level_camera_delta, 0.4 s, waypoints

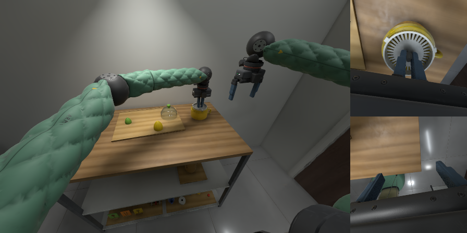R 320 240 516, 0 100 0, 97 0 26, 110. L 169 398 704, 0 100 0, 99 0 16, 11. Camera 488, 0 57 82, 100 0 0

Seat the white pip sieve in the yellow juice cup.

R500500500500500500500 L500510500500500500495
